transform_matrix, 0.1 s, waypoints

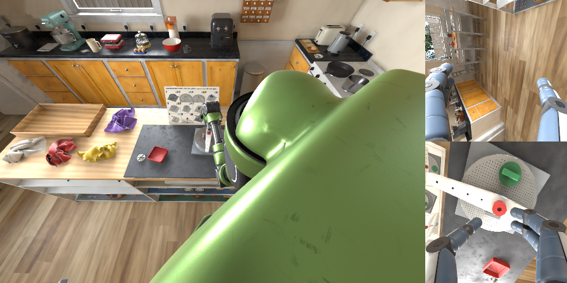R 469 -539 184, 0 0 -100, -87 49 0, 44, tips 0 -31 145, 12 30 147, -12 30 147. L 408 408 266, 71 41 -57, -49 -28 -82, 126, tips 0 75 145, 12 -74 147, -12 -74 147. Base. Head -54 56. Camera 75 -58 922, 33 -45 -83, -81 -59 0
right matrix: -0.492 -0.871 -0.002 0.469 -0.871 0.492 0.003 -0.539 -0.001 0.003 -1.000 0.184; gripper: 0.044; thumb: 0.000 -0.031 0.145; index: 0.012 0.030 0.147; middle: -0.012 0.030 0.147
left matrix: 0.500 -0.494 0.711 0.408 -0.866 -0.284 0.412 0.408 -0.002 -0.822 -0.569 0.266; gripper: 0.126; thumb: 0.000 0.075 0.145; index: 0.012 -0.074 0.147; middle: -0.012 -0.074 0.147
base: 0.000 0.000 0.000
head: -0.938 0.974

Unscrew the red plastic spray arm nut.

right matrix: -0.490 -0.872 0.000 0.462 -0.872 0.490 -0.004 -0.538 0.004 -0.002 -1.000 0.169; index: 0.012 0.030 0.146; middle: -0.012 0.030 0.146
left matrix: 0.500 -0.493 0.711 0.408 -0.866 -0.284 0.412 0.408 -0.002 -0.822 -0.569 0.267
base: 0.000 0.000 0.002
head: -0.922 0.972
